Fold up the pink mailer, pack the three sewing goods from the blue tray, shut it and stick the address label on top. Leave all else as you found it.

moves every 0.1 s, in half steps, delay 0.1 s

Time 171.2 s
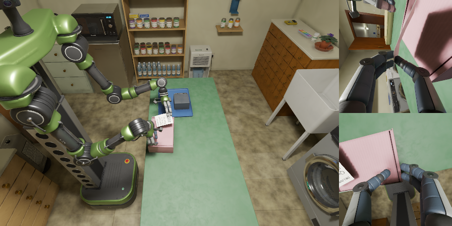C548 R476725397525597499485503401022t500480646i512518646m488519646e383710365 L495722441516525405496597525000t500505645i512492646m488492646e403705478

L485502427500538500500
L490500454500524500500
hold
hold
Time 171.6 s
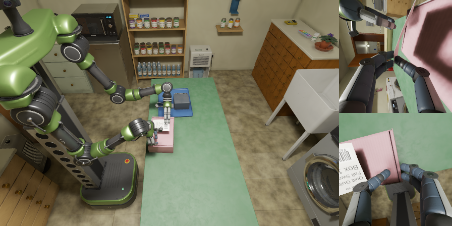C548 R476725396525597499485503401022t500480646i512518646m488519646e383710365 L493722429497526403501597525000t500505645i512492646m488492646e409702475

hold
hold
R495500527500496504500 L498508501504500500500
R492502555499490510500 L498516501509500499500
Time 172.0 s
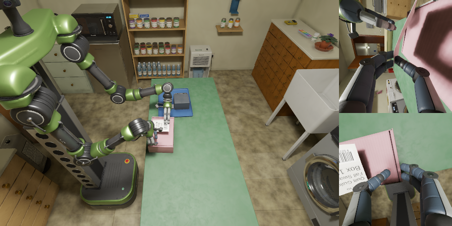C548 R475725397525597499485503401022t500480646i512518646m488519646e383710366 L493722429496526403501597526000t500505645i512492646m488492646e409702475

R490504577499486513500 L497524499516500499500t500492496i500509496m500509496
R489508585498484515500 L497528499521500499500
R491510584498486515500 L499528498528500499500
R493514582498490515500 L499528498534498498500
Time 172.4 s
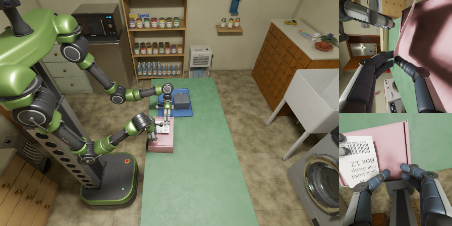C548 R474726409517599500492501400022t500480646i512518646m488519646e390709369 L493727429496535406501594535000t500505645i512492646m488492646e409702474

R496520580500494514500 L498524497538498497500
R499526574502496515500 L498520497538500497500
R500534552501498513500 L498512497528500499500
R500540526502500511500 L499506498
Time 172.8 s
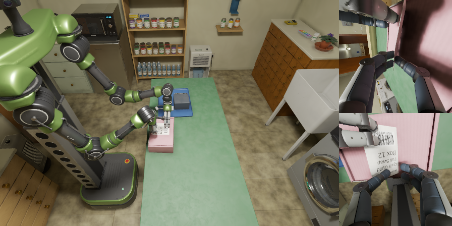C548 R473730423508600500496500400022t500480646i512518646m488519646e395707374 L493732429497554416502584554000t500505645i512492646m488492646e409702471

R500542507501500506500
R498538501502500503500 L497498499502500499500
R497532499501500502500 L497498499
R497528499
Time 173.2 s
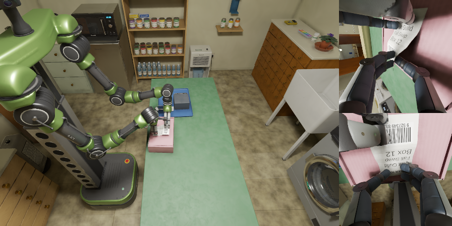C548 R474737425504600500496501400021t500481645i512518646m488519646e395707374 L493732429497557418502582557000t500505645i512492646m488492646e409702471

R498526497
hold
Rm500501501
Rt500503499i500498500m500499500
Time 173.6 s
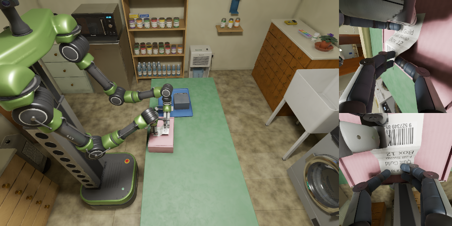C548 R474737425504600501496501400021t500481645i512519646m488519646e396707374 L492732429497557418502582557000t500505645i512492646m488492646e409702471

Rt500506498i500496499m500496499
Rt500509497i500493498m500493498
Rt500510497i500492499m500493499
Ri500493499m500493499 Lt500493497i500506497m500507497
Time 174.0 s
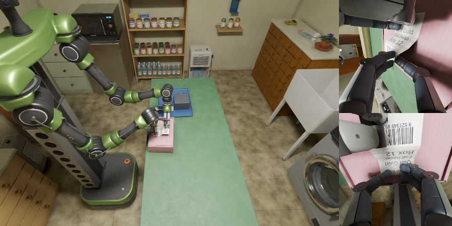C548 R474737425504600500496501400010t500488642i512514644m488515643e396707374 L493732429497557418502582557000t500505645i512492646m488492646e409702471

Ri500496500m500496500 Lt500498499i500502499m500502499
Rt500499501i500499501m500499501 Lt500501500i500499500m500499500
Rt500495502i500502502m500501502 Lt500502500i500498500m500498500
Rt500493503i500505503m500504503 Lt500503500i500496500m500496500
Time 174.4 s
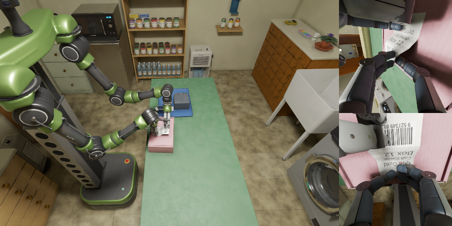C548 R474738424504600500496500400002t500492641i512510643m488511642e395707374 L493732429497557418502582557000t500506645i512492646m488491646e409702471

Rt500492503 Lt500505500i500495500m500495500
Rt500491504i500506504m500505504 Lt500509500
R496518500t500491504i500507504m500506504 Lt500509500
Lt500508500
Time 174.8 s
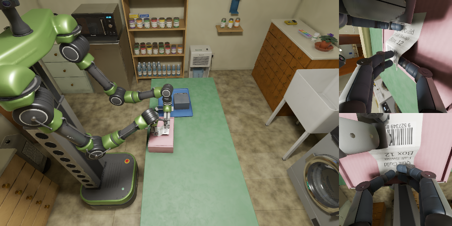C548 R474738425504600500496501400004t500490641i512511643m488512643e395707374 L493732429497557418502582557008t500512645i512487646m488487646e409702471

Lt500506500
Rt500492503i500507503m500506503
L505500504
Rt500492503m500506503 L509500506t500501500
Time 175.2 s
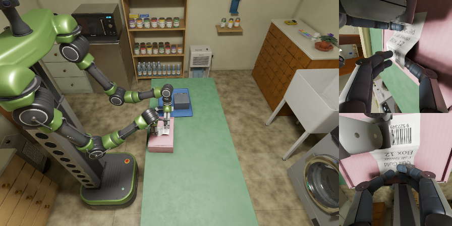C548 R474737425504600501496501400005t500489642i512511643m488512643e395707374 L493732428497557418502582557015t500518645i512486646m488486646e409702471

L513500506t500500501
Rt500494503i500506503 L514500508t500499501
L514500508
L514498508t500498500
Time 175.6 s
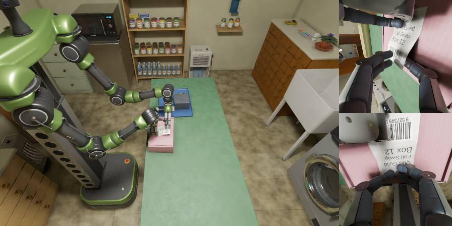C548 R474737425504600501496501400005t500489642i512511643m488512643e396707374 L495732429497557418502582557015t500518646i512486646m488486646e411701471

L516496507
L519496507t500496499
Rt500492503i500508503m500506503 L519496507t500496499
L521496508t500495498
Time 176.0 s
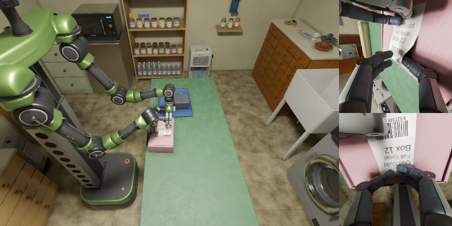C548 R474737425505600501496501400006t500489642i512511644m488512643e396707374 L496733430496557418502582557015t500519647i512486646m488486646e413700471

Ri500507503 L521496508t500495498
L523494507t500494498
L520494506
L522494505
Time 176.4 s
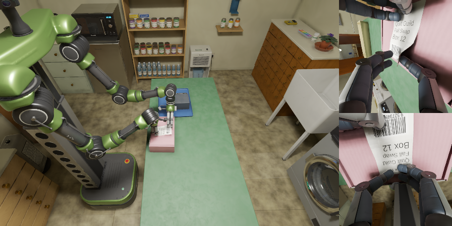C548 R474737425505600501496501400008t500487642i512512644m488513644e396707374 L498733430496557418501582557013t500516646i512486646m488486646e415699471

L520494506t500495498
hold
hold
Lt500495498
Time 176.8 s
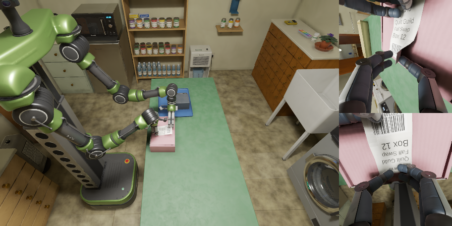C548 R474737425505600501496501400009t500487642i512512644m488513644e396707374 L500733431496557418502582557012t500515646i512486646m488486646e416698471

hold
Lt500497499
L496500500500504493500t500506500i500496500m500496500
L488498496499510479500t500507501
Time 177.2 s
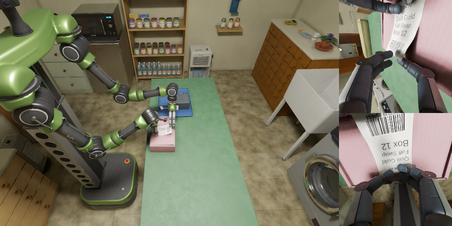C548 R474737425505600501496501400009t500487642i512512644m488513644e395707374 L501732431497557418502582557008t500512644i512486646m488486646e417698471

L482498495497518469500
L482498495497522464500t500503501
L486500497497524462500
L490500499497524462500
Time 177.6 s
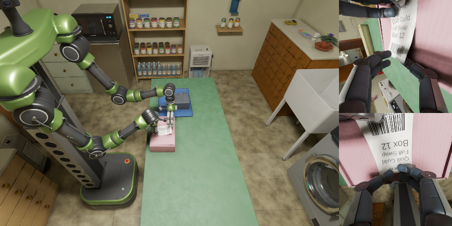C548 R474737425505600501496501400009t500487642i512512644m488513644e395707374 L499732430499557418522581555019t500518645i512483646m488482646e410702472

L491502501497524462500i500499500
L492502503497524462500
L492502503497524462500
L492502503497524462500
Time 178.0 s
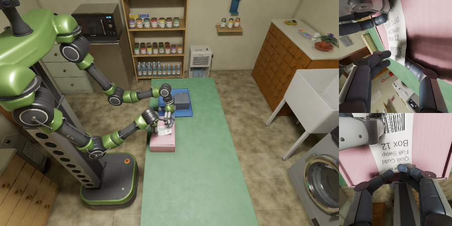C548 R474737425505600501496501400009t500487642i512512644m488513644e395707374 L497732431499556417547573549020t500519646i512482646m488482646e404704472

L492502503497524462500
L492502503498524463500
L493502504498524463500
L495504503497524462500
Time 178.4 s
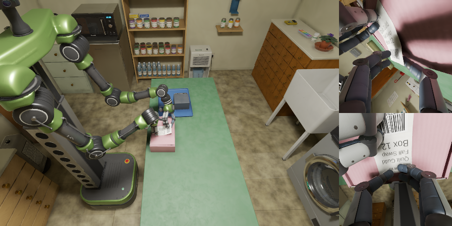C548 R474737425505600501496501400009t500487642i512512644m488513644e395707374 L496733431499555417569561540020t500519646i512482646m488482646e399706473

L495504503497524462500
L495506503497524462500
L495504503497524462500
L496504505497524462500
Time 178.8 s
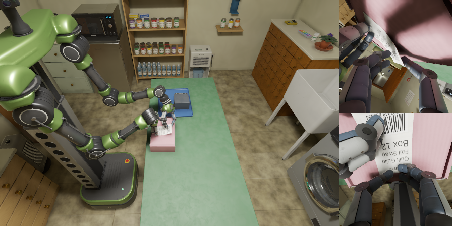C548 R474737425505600501496501400009t500487642i512512644m488513644e395707374 L495733432499554416586544528020t500519646i512482646m488482646e395707474

L495504503497520469500
hold
hold
L500500500
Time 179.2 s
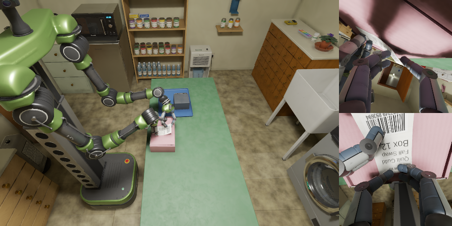C548 R474737425505600501496501400009t500487642i512512644m488513644e395707374 L495734432499553415594529518020t500519646i512482646m488482646e393708474

hold
hold
hold
hold
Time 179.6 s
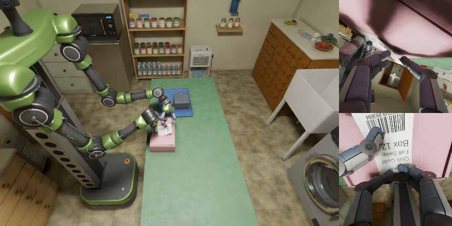C548 R474737425505600501496501400009t500487642i512512644m488513644e395707374 L495734432499553415594529517020t500519646i512482646m488482646e393708474

hold
L499500498
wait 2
L503500501
L507500503
L509498504
L512498504
L512498504
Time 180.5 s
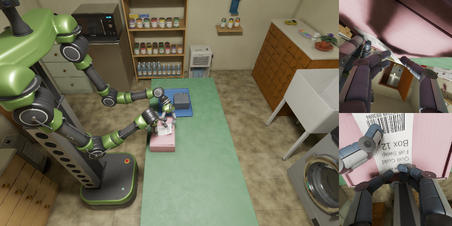C548 R474737425505600501496501400009t500487642i512512644m488513644e395707374 L496734432499553415594529517020t500519646i512482646m488482646e394708474

L512498504
L510498505
L510498505
L512498504
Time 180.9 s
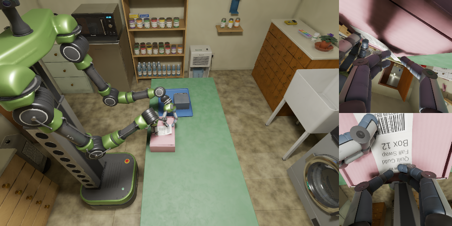C548 R474737425505600501496501400009t500487642i512512644m488513644e395707374 L498734433499553415594529517020t500519646i512482646m488482646e396707475

L512498504
L513498506
L513498506
L512498504
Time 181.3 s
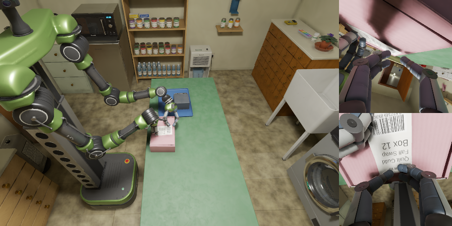C548 R474737425505600501496501400009t500487642i512512644m488513644e395707374 L500733434499553415594529517020t500519646i512482646m488482646e398706475

L512498504
L509498504
hold
hold
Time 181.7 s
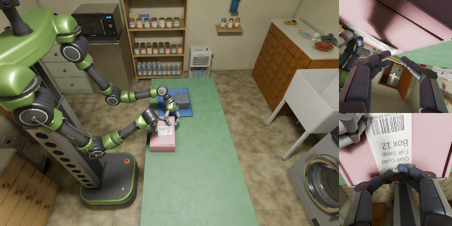C548 R474737425505600501496501400009t500487642i512512644m488513644e395707374 L502733435499553415594529517020t500519646i512482646m488482646e400706475

hold
R497508502498496504500 L502484518
R497498507498494504500t500493503i500507503m500506503 L505470535498500501500
R499490506t500491503i500508502m500507502 L508462550498498504500
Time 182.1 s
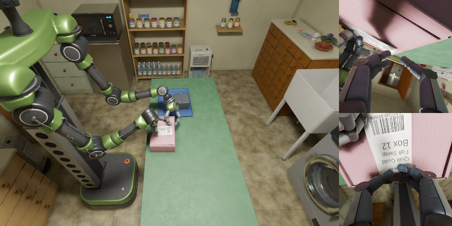C548 R474737425504600500497501400010t500487643i512513644m488514645e396707374 L502732436499553415594529518020t500519646i512482646m488482646e401706476

R508484502t500492502i500507502m500506501 L503466554495496508500
R547484499500498500500i500505501 L501468558495494510500
R583488497 L498472560492494514500
R580504499 L499474562492494514500
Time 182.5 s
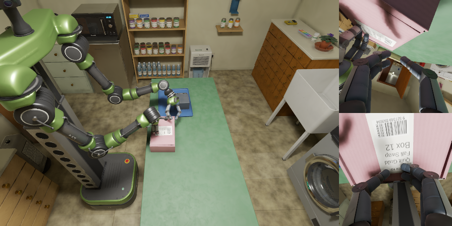C548 R478735426503600500499500400025t500478645i512520647m488520646e403705376 L503726446499551414592534519020t500519646i512482646m488482646e403705479

R551518499 L501478566492492517500
R518518498 L501476566491492515500
L498476565491492515500
R501500497 L497476563493492516500
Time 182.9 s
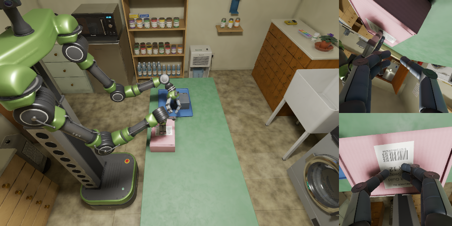C548 R487736426503600500499500400025t500478645i512520646m488521646e408703377 L504722457499546411588543521020t500519646i512482646m488482646e406703483

R508492497m500501501 L502476563493492516500
R538488497t500499501i500502501 L502478563493492516500
R569488497i500501500 L500478564491494515500
R564500497 L498476565491494515500
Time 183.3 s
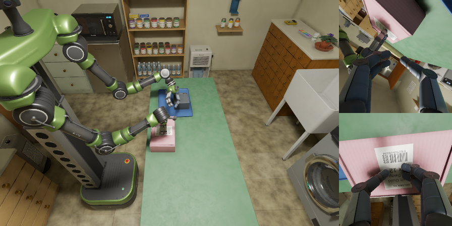C548 R491736426503600500499500400027t500477646i512521647m488522647e412700379 L504718468499542409582552523020t500519646i512482646m488482646e410701488

R539514499 L498476560492494514500
R513516499 L498482542495494510500
R501512497
hold
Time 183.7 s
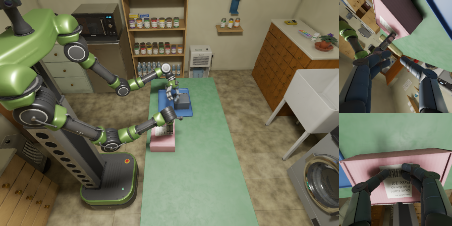C548 R498736426503600500499500400027t500478646i512521646m488522647e417698379 L504715477499537407577559523020t500519646i512482646m488482646e412699492

Rm500499500 L502500499
hold
hold
hold
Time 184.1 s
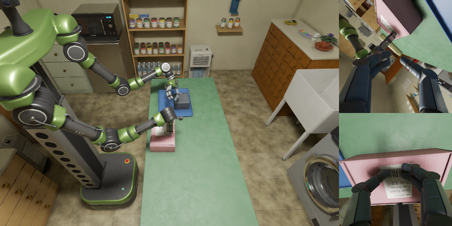C548 R498736426503600500499500400027t500478645i512521646m488522647e417698379 L504715478500537407577560523020t500519646i512482646m488482646e412699492

R495492489501502497500t500495500i500504500m500504500 Lt500505500i500496500m500496500
R492476479500502493500t500485500i500515500m500514500 Lt500513500i500488500m500487500
R483464466500502488500t500474499i500522500m500525499 Lt500521500i500480500m500479500
R474460450499502484500t500481500i500518500m500519500 Lt500521500i500479500m500478500
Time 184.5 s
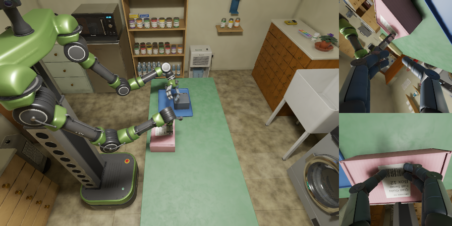C548 R497732422507600500499501400059t500460646i512536647m488537647e414700378 L504715478499537407577560523048t500534646i512469647m488468647e412699492

R463464429499502479500t500490500m500511500 Lm500485500
R454466411498502475500t500499500i500504500m500503500
R447468396499502472500
R445468390500502469500
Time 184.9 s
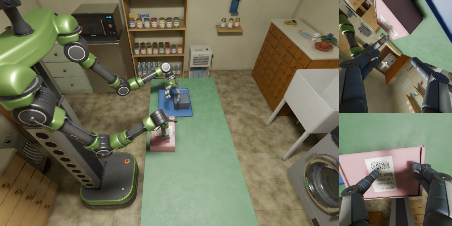C548 R491727410520598500498501400071t500455645i512543647m488543647e402705371 L504715478500537407577560523069t500544646i512458646m488458647e412699492

R443468387501502468500
R442466385500502467500
R442466385499504468500
R446468392498504471500
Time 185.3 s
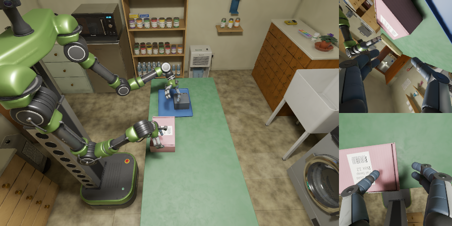C548 R482721390538592501496502400070t500456645i512543647m488543647e384710365 L504715478500537407577560523069t500544646i512458646m488457647e412699492

R460478426499502479500
R480488461
hold
hold
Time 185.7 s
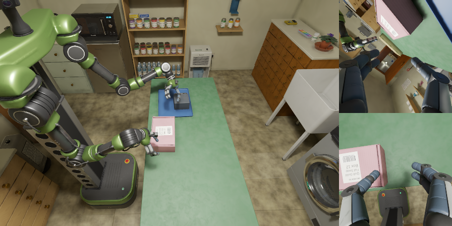C548 R478719381547588500496502400070t500456645i512543647m488543647e375711363 L504715478500537407577560524069t500544646i512458646m488457647e412699492

R499500498
hold
hold
hold
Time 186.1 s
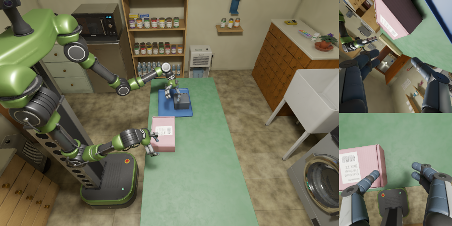C548 R478719381547589500496502400070t500456645i512543647m488543647e375711363 L504715478500537407577560523069t500544646i512458646m488457647e412699492

L496498498
hold
hold
L497498499
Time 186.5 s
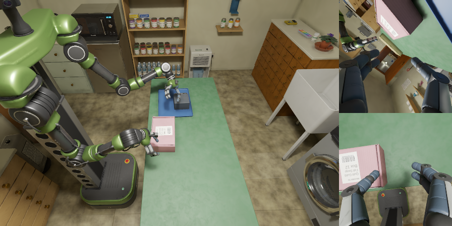C548 R478719381546589500496502400070t500456645i512543647m488543647e375711363 L504715477500537407577560524069t500544646i512458646m488457647e412699492

hold
hold
hold
hold
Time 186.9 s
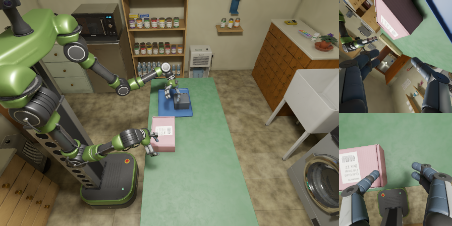C548 R478719381546589500496502400070t500456645i512543647m488543646e375711363 L504715477500537407577560524069t500544646i512458646m488457647e412699492

done
